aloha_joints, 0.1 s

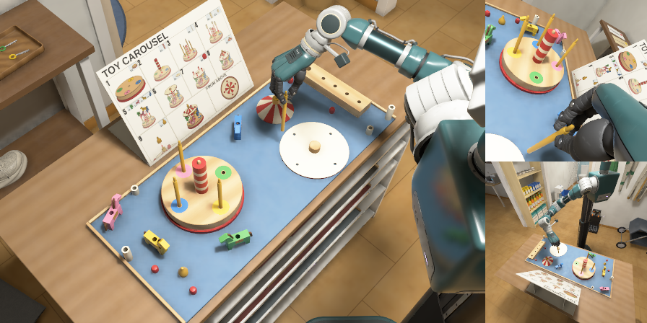R joints -41 37 56 103 84 -74 -48, 260 -509 208, 0 6 -100, 96 28 2, 0, tips 15 40 125, 24 58 126, 6 52 126, -10 42 60, -22 40 54. Torso joints 890. Base. Camera 392 365 1193, -1 -56 -83, -100 2 1
[-0.715, 0.650, 0.974, 1.800, 1.463, -1.294, -0.835, 0.00, 0.015, 0.040, 0.125, 0.024, 0.058, 0.126, 0.006, 0.052, 0.126, -0.010, 0.042, 0.060, -0.022, 0.040, 0.054, 0.890, 0.000, 0.000, 0.000]

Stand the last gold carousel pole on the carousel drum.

[-0.647, 0.682, 0.853, 1.866, 1.382, -1.239, -0.697, 0.00, 0.016, 0.047, 0.124, 0.023, 0.052, 0.124, 0.006, 0.052, 0.124, -0.010, 0.041, 0.060, -0.021, 0.040, 0.054, 0.890, 0.000, 0.000, 0.000]
